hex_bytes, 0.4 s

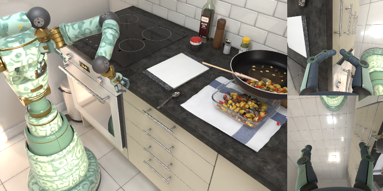R -325 496 753, 0 100 0, 74 0 68, 83, tips 0 -49 96, 0 49 97. L -85 697 869, 52 83 19, -65 54 -54, 6, tips 0 14 94, 0 -3 91. Camera 907, -1 65 76, 100 2 0

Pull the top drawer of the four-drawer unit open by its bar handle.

7FF7FA8008008008000008008008008008008008C59FABF3A9590C8679CE800860813800756827
